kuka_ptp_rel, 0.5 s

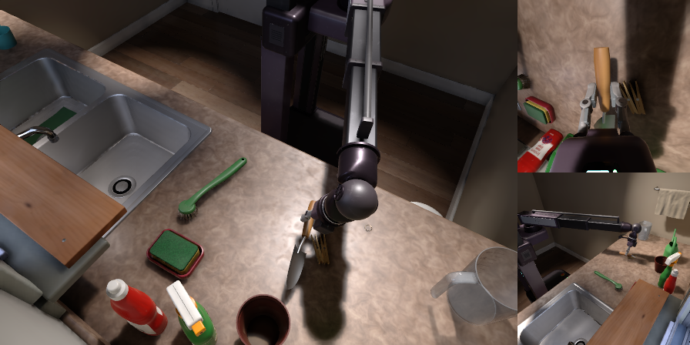R joints 69 232 235 -20 -103 5, 314 -867 56, -39 9 -92, 90 25 -36, 18. Torso joints 645. Camera 423 -1250 748, -33 50 -80, 84 55 0

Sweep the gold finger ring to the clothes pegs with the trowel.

PTP_REL {A1 -1.03, A2 20.1, A3 20.0, A4 11.69, A5 -8.01, A6 38.45}
GRIP(0.7)
